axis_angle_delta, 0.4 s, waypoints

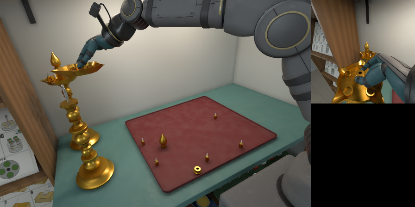R 513 420 1271, -10 76 -65, 99 12 0, 9, tips 13 24 104, 13 52 105, 6 38 53. Base. Camera -24 417 1378, 82 -33 -47, -42 -90 -10

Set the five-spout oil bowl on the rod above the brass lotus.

position: -1.3 5.8 -0.6; rotation: 0.12 0.00 0.99 2.7; gripper: 0.0; thumb: 0.4 2.7 -1.1; index: 0.5 -2.5 -1.1; middle: 0.0 0.0 0.0
base: 0.0 0.0 0.0
